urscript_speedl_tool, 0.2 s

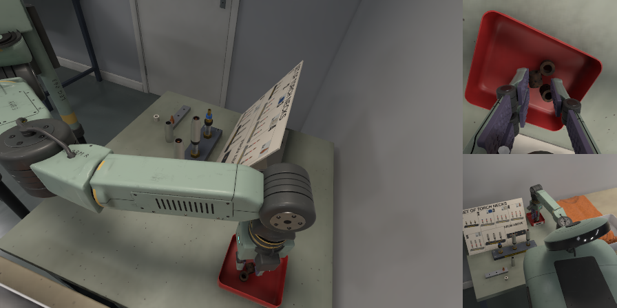R 105 486 166, 0 100 0, -100 0 -9, 26. Base. Camera 526, 10 71 70, 99 -14 0

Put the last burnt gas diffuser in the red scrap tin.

speedl(in_tool([-0.002, 0.016, -0.101, 0.00, 0.00, 0.00]), a=5)
rq_move(182)
set_base([0.000, 0.000, 0.00])
